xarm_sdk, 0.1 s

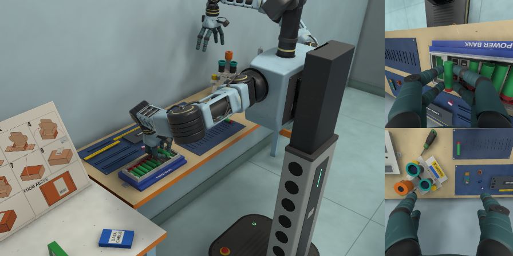R 511 -157 317, 0 0 -100, 0 100 0, 112, tips 19 -66 131, 19 66 131, -19 66 131, -19 -66 131. L 329 334 56, 0 -42 -91, 0 91 -42, 12, tips 18 13 131, 19 -15 131, -19 -14 131, -19 14 130. Base. Camera -564 1216 901, 56 -66 -51, -75 -66 3
right.set_servo_cartesian([510.9, -156.9, 317.1, 179.9, -0.1, -180.0])
right.set_gripper_position(850)
right.move_thumb(18.6, -65.9, 131.2)
right.move_index(18.6, 65.7, 131.2)
right.move_middle(-18.6, 65.7, 131.2)
right.move_ring(-18.6, -65.7, 131.2)
left.set_servo_cartesian([329.2, 333.9, 56.2, -155.1, -0.1, -179.9])
left.set_gripper_position(91)
left.move_thumb(18.3, 13.3, 130.5)
left.move_index(18.6, -14.9, 130.7)
left.move_middle(-18.6, -14.2, 130.5)
left.move_ring(-18.6, 14.1, 130.3)
base.move(0.0, 0.0, 0.0)

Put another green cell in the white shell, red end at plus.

right.set_servo_cartesian([510.8, -156.9, 317.2, 179.9, 0.0, -180.0])
left.set_servo_cartesian([329.3, 333.6, 54.4, -155.1, 0.4, -179.9])
left.set_gripper_position(0)
left.move_thumb(18.3, 5.7, 127.5)
left.move_index(18.6, -2.8, 125.9)
left.move_middle(-18.6, -3.1, 126.5)
left.move_ring(-18.6, 3.6, 126.1)
base.move(0.1, 0.1, 0.0)
